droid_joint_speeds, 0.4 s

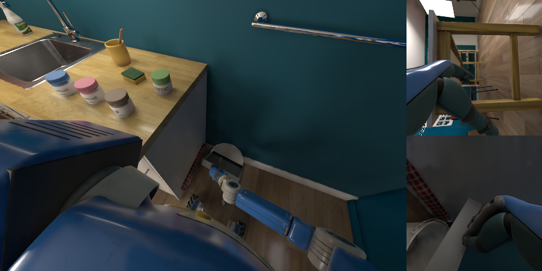R joints 28 20 -84 86 -23 -36 20, 410 88 526, 62 -5 -79, 11 99 3, 17, tips 15 31 124, 21 62 125, 4 63 125. L joints -52 24 -25 92 24 -100 145, -220 219 510, -54 -52 -66, 81 -53 -25, 96, tips 15 12 123, 21 -106 124, 4 -106 125. Torso joints 513. Base. Camera 114 35 1293, 51 27 -82, 47 -88 0

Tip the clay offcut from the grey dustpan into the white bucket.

[0.44, -0.16, 0.03, -0.35, 1.12, 0.10, -0.05, 0.98, 0.000, 0.000, 0.000, 0.000, 0.000, 0.000, 0.000, 0.000, 0.000, 0.00, 0.00, 0.00, 0.00, 0.00, 0.00, 0.00, 0.00, 0.000, 0.000, 0.000, 0.000, 0.000, 0.000, 0.000, 0.000, 0.000, 0.000, 0.000, 0.000, 0.000]
